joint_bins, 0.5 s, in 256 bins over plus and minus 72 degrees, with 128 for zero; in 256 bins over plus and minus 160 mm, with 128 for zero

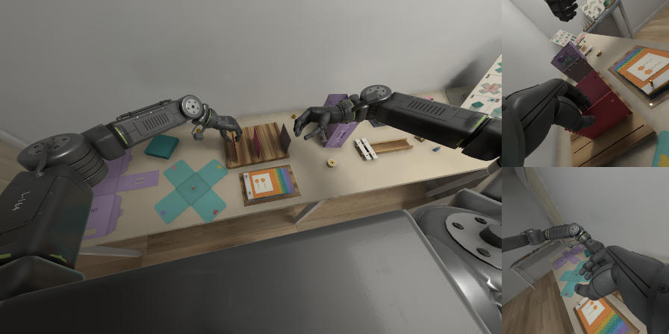R joints 66 79 -82 104 159 -59 -21, 398 -222 1057, -55 74 -38, 81 59 0, 16, tips 13 25 104, 18 54 105, 3 54 106, -10 54 102, -24 56 92. L joints 73 22 -92 74 113 -45 -54, 538 -33 912, 0 -14 -99, -2 99 -14, 11, tips 12 -28 105, 20 -51 106, 5 -51 105, -8 -34 55, -18 -33 50. Torso joints 766. Base. Head -12 60. Camera 119 -15 1419, 49 -10 -87, -20 -98 0

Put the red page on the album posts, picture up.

128 128 128 128 128 128 128 50 128 128 128 128 128 128 128 128 128 128 128 128 128 128 128 128 128 128 128 128 128 128 0 128 122 128 128 136 127 128 134 128 128 128 128 128 128 128 128 128 128 128 128 128
